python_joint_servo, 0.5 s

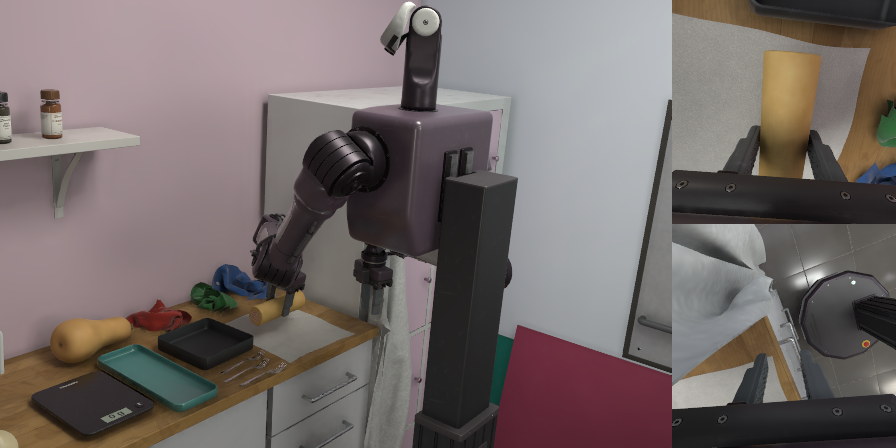R joints -28 -9 12 122 -33 -94 -56, 299 -232 962, 0 0 -100, -96 26 0, 35. L joints 33 -4 -48 64 -56 -74 13, 488 -74 950, 20 0 -98, 98 3 20, 49. Torso joints 942. Base. Camera -764 1255 1708, 60 -75 -27, -77 -64 6
right.servo_j([-0.483, -0.157, 0.211, 2.133, -0.581, -1.638, -0.983])
right.gripper.move(0.035)
left.servo_j([0.574, -0.064, -0.840, 1.115, -0.971, -1.288, 0.226])
left.gripper.move(0.049)
torso.move(0.942)
base.move(0.000, 0.000, 0.000)

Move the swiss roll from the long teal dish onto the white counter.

left.servo_j([0.629, -0.168, -0.797, 0.894, -0.971, -1.247, 0.148])
left.gripper.move(0.048)
